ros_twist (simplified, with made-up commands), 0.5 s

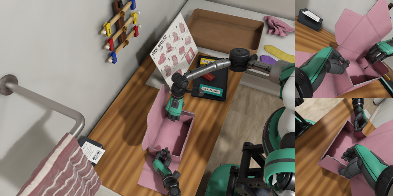R 491 -78 124, -2 -41 -91, 2 91 -41, 33, tips 15 19 124, 20 68 125, 4 67 124, -12 71 122, -27 71 110. L 491 116 64, 2 -97 -25, -100 -1 -4, 0, tips 29 -48 119, 18 -47 120, 6 -44 72, -9 -41 65, -21 -39 58. Base. Camera 323 652 1195, 26 -56 -79, -93 -38 -4

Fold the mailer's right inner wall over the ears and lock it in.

right_twist: {linear: {x: 0.001, y: -0.028, z: 0.010}, angular: {x: 0.13, y: -0.01, z: 0.00}}
right_gripper: {position: 0.053}
right_thumb: {thumb_x: 0.001, thumb_y: 0.000, thumb_z: 0.003}
right_index: {index_x: 0.002, index_y: 0.006, index_z: 0.001}
right_middle: {middle_x: 0.000, middle_y: 0.008, middle_z: 0.001}
right_ring: {ring_x: 0.000, ring_y: 0.000, ring_z: 0.000}
right_little: {little_x: 0.000, little_y: 0.010, little_z: -0.001}
left_twist: {linear: {x: 0.000, y: 0.000, z: 0.000}, angular: {x: 0.00, y: 0.00, z: 0.00}}
left_gripper: {position: 0.007}
left_thumb: {thumb_x: 0.000, thumb_y: 0.000, thumb_z: 0.000}
left_index: {index_x: 0.000, index_y: 0.000, index_z: 0.000}
left_middle: {middle_x: 0.000, middle_y: 0.000, middle_z: 0.000}
left_ring: {ring_x: 0.000, ring_y: 0.000, ring_z: 0.000}
left_little: {little_x: 0.000, little_y: 0.000, little_z: 0.000}
cmd_vel: {linear: {x: 0.000, y: 0.000}, angular: {z: 0.000}}
